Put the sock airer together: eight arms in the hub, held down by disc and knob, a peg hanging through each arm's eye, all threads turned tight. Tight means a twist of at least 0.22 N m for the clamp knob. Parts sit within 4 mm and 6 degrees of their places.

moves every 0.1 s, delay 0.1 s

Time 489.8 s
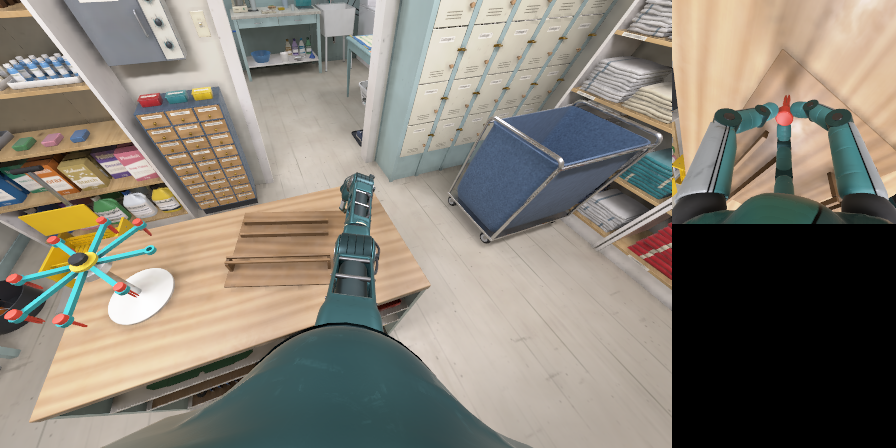C553 R513673405498599515517515403016t500484652i515509652m486508652e509612314 E503552

R469474493500495499500
R454471489499492498500
R445470486498490498500
R443470484498489499500
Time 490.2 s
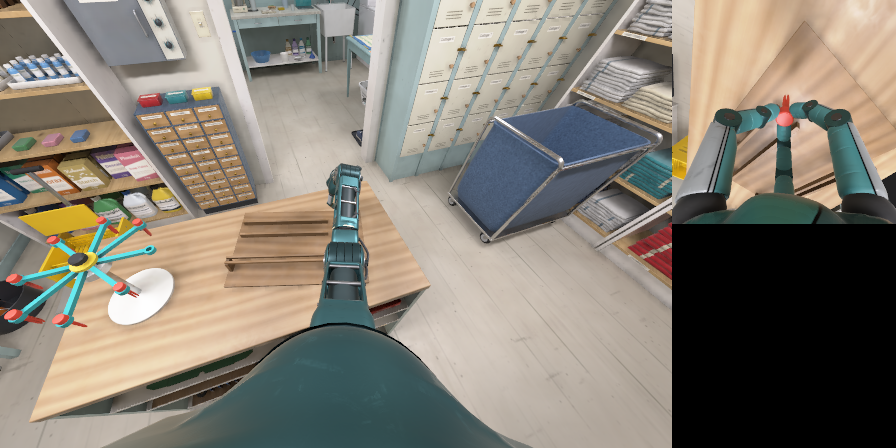C553 R495659401498599515528515405015t500485651i514508651m486508652e501617311 E503552

R443471482498488499500
R443472481498487499500
R443472480498486499500
R443472479498485498500
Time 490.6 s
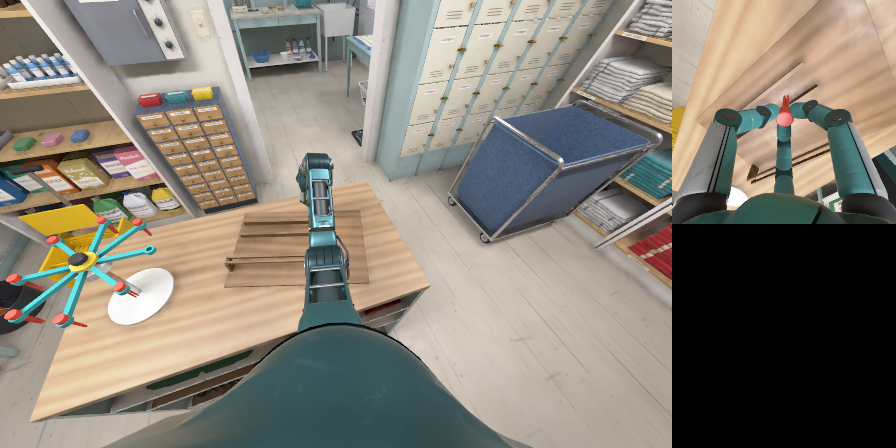C553 R471647392497599512545512412015t500485651i514508651m486508652e489618309 E503552

R444473477498484498500
R444474476498483499500
R444473475498483499500
R445474475498483499500
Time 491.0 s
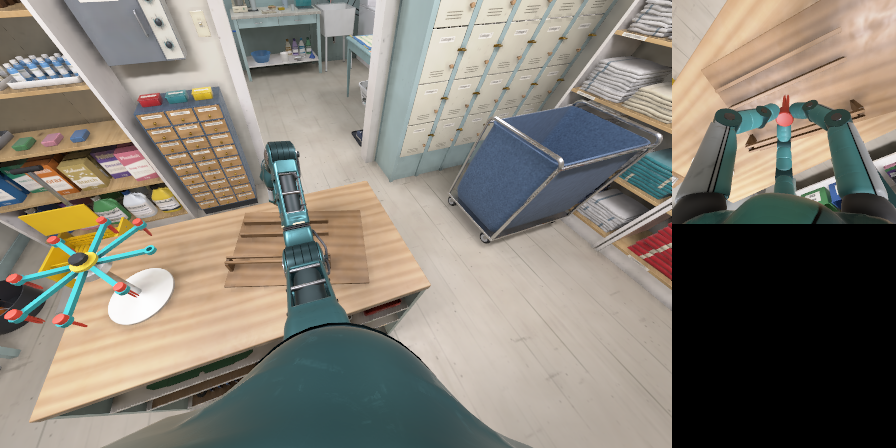C553 R447636382498600509566509425015t500485651i514508651m486508652e478614309 E503552

R445475474498483499500
R445476472498483499500
R445477471498484499500
R445478470498484500500
